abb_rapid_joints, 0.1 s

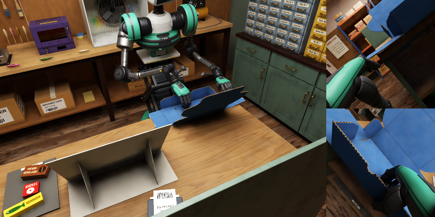R joints 37 24 -40 105 22 -76 26, 528 -58 815, 1 1 -100, 94 33 1, 37, tips 16 19 124, 21 74 124, 4 69 124, -13 70 122, -28 73 109. L joints -16 12 8 113 50 -22 -39, 475 254 744, 57 -10 -82, -80 15 -58, 96, tips 15 12 123, 21 -105 125, 4 -106 126, -12 -106 121, -28 -104 102. Torso joints 230. Base. Camera 1532 -554 1584, -77 28 -58, 38 92 -6
T_ROB_R: MoveAbsJ [37.0,24.3,-40.3,105.2,22.4,-75.9,25.8], vmax, fine, tool0;
T_ROB_R: g_MoveTo 37.4;
T_ROB_R: Set_thumb [15.5,19.1,124.1];
T_ROB_R: Set_index [20.7,73.8,123.7];
T_ROB_R: Set_middle [4.1,69.3,123.7];
T_ROB_R: Set_ring [-12.6,70.1,121.7];
T_ROB_R: Set_little [-27.8,72.6,109.4];
T_ROB_L: MoveAbsJ [-16.3,11.5,7.7,112.5,49.9,-21.6,-38.6], vmax, fine, tool0;
T_ROB_L: g_MoveTo 96.0;
T_ROB_L: Set_thumb [15.3,12.3,123.0];
T_ROB_L: Set_index [20.9,-104.5,124.6];
T_ROB_L: Set_middle [4.2,-106.4,125.8];
T_ROB_L: Set_ring [-12.4,-106.3,121.2];
T_ROB_L: Set_little [-28.1,-104.2,102.3];
Set_torso [230.2];
Set_base [0.0,0.0,0.0];

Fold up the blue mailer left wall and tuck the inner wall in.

T_ROB_R: MoveAbsJ [37.3,23.7,-41.1,102.6,22.9,-76.2,25.0], vmax, fine, tool0;
T_ROB_R: g_MoveTo 22.4;
T_ROB_R: Set_thumb [15.5,30.8,122.3];
T_ROB_R: Set_index [20.7,72.7,124.7];
T_ROB_R: Set_middle [4.2,71.1,124.7];
T_ROB_R: Set_ring [-12.6,70.0,121.8];
T_ROB_R: Set_little [-27.7,72.4,109.4];
T_ROB_L: MoveAbsJ [-15.9,11.9,8.7,117.0,43.9,-25.5,-31.3], vmax, fine, tool0;
T_ROB_L: Set_thumb [15.2,12.2,123.9];
T_ROB_L: Set_index [21.1,-105.2,124.7];
T_ROB_L: Set_middle [4.2,-106.4,124.8];
T_ROB_L: Set_ring [-12.6,-106.4,120.5];
T_ROB_L: Set_little [-28.1,-103.8,102.0];
Set_torso [229.2];
